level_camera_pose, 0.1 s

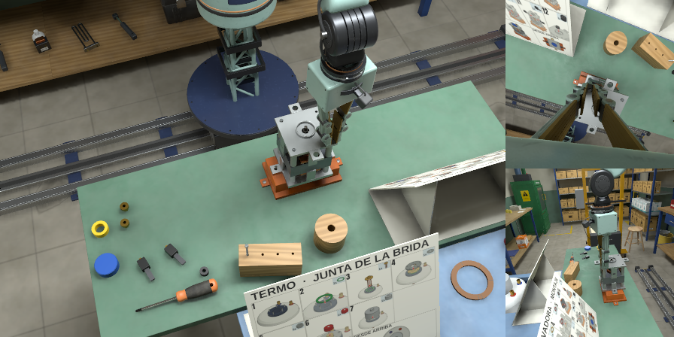R 155 1064 764, 0 100 1, -88 0 -47, 15. Base. Camera 1286, -2 85 53, 100 3 0
R539766441500600501412500453015 B500500500

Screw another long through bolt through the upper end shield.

R539766441500600500413500451015
